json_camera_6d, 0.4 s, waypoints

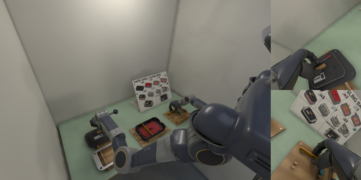R 340 193 1207, -3 84 53, -56 -46 69, 13, tips 15 33 124, 24 60 125, 6 60 125, -10 40 66, -21 39 60. L -249 268 934, -3 85 53, 60 44 -67, 20, tips 15 -30 124, 24 -64 125, 6 -65 126, -10 -40 66, -21 -39 60. Base. Camera 1623, 3 -85 -53
{"right": {"position": [0.340, 0.193, 1.207], "rotation": [-0.828, 0.280, -0.486, -0.560, -0.456, 0.691], "gripper": 0.013, "thumb": [0.015, 0.033, 0.124], "index": [0.024, 0.060, 0.125], "middle": [0.006, 0.060, 0.125], "ring": [-0.010, 0.040, 0.066], "little": [-0.021, 0.039, 0.060]}, "left": {"position": [-0.249, 0.268, 0.934], "rotation": [0.797, -0.302, 0.524, 0.604, 0.437, -0.666], "gripper": 0.020, "thumb": [0.015, -0.030, 0.124], "index": [0.024, -0.064, 0.125], "middle": [0.006, -0.065, 0.126], "ring": [-0.010, -0.040, 0.066], "little": [-0.021, -0.039, 0.060]}, "base": [0.000, 0.000, 0.000]}

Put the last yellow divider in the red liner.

{"right": {"position": [0.340, 0.193, 1.207], "rotation": [-0.828, 0.280, -0.486, -0.560, -0.457, 0.691], "gripper": 0.000, "thumb": [0.015, 0.040, 0.124], "index": [0.024, 0.054, 0.125], "middle": [0.006, 0.052, 0.125], "ring": [-0.010, 0.040, 0.066], "little": [-0.021, 0.039, 0.060]}, "left": {"position": [-0.248, 0.268, 0.934], "rotation": [0.797, -0.303, 0.523, 0.604, 0.437, -0.667], "gripper": 0.020, "thumb": [0.015, -0.030, 0.124], "index": [0.024, -0.064, 0.125], "middle": [0.006, -0.065, 0.125], "ring": [-0.010, -0.040, 0.066], "little": [-0.021, -0.039, 0.059]}, "base": [0.000, 0.000, 0.000]}
